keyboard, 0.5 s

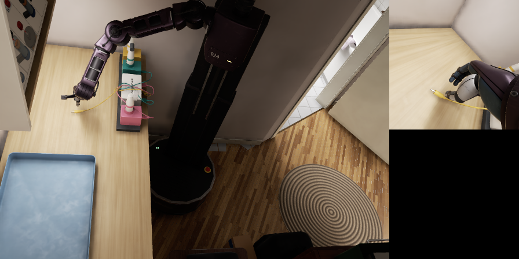R -244 1212 1020, -6 100 -1, -30 0 95, 20, tips 12 23 105, 20 56 105, 5 56 105, -9 34 55, -18 33 50. Base. Camera 1290, 19 77 61, 97 -24 0

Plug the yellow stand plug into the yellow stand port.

> d1 f39 x1
